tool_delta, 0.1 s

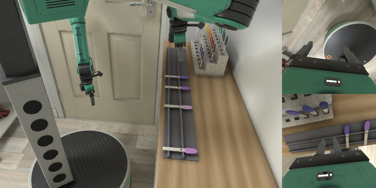R 185 495 905, 17 99 -1, -10 1 -99, 27. L -308 886 1077, 0 100 0, 47 0 -88, 110. Camera 1412, 1 62 78, 100 -1 0

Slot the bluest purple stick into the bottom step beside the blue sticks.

R492526503500481500500 L500500500500500500500
